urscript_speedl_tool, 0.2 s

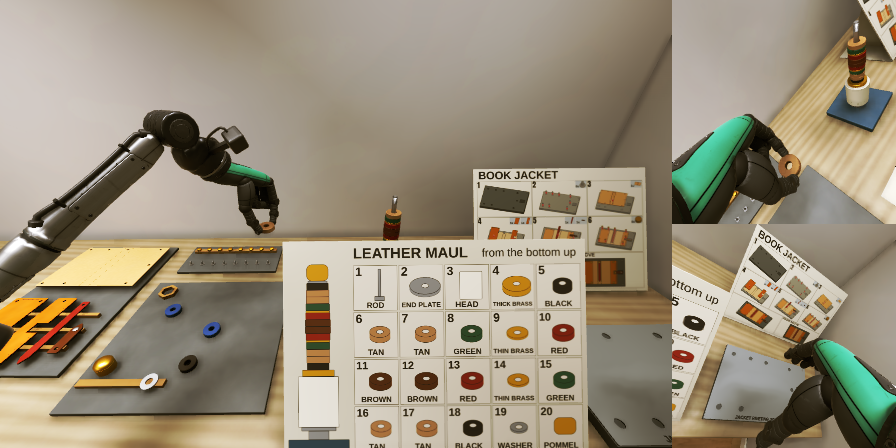R 446 212 190, 0 100 0, 33 0 95, 96, tips 15 -12 123, 21 106 124, 4 106 125, -13 107 122, -28 104 102. L -144 252 452, 14 99 -9, -47 -1 -88, 15, tips 15 -26 125, 15 -67 125, 6 -45 63, -10 -42 56, -22 -42 51. Base. Camera 463, 0 49 87, 100 1 0

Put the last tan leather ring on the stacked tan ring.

speedl(in_tool([0.000, 0.000, 0.000, 0.00, 0.00, 0.00]), a=5) # right
rq_move(0) # right
set_thumb([0.000, 0.000, 0.000]) # right
set_index([0.000, 0.000, 0.000]) # right
set_middle([0.000, 0.000, 0.000]) # right
set_ring([0.000, 0.000, 0.000]) # right
set_little([0.000, 0.000, 0.000]) # right
speedl(in_tool([0.193, -0.130, -0.055, 0.00, 0.01, -0.13]), a=5) # left
rq_move(255) # left
set_thumb([0.000, 0.000, 0.000]) # left
set_index([0.000, 0.000, 0.000]) # left
set_middle([0.000, 0.000, 0.000]) # left
set_ring([0.000, 0.000, 0.000]) # left
set_little([0.000, 0.000, 0.000]) # left
set_base([0.000, 0.000, 0.00])
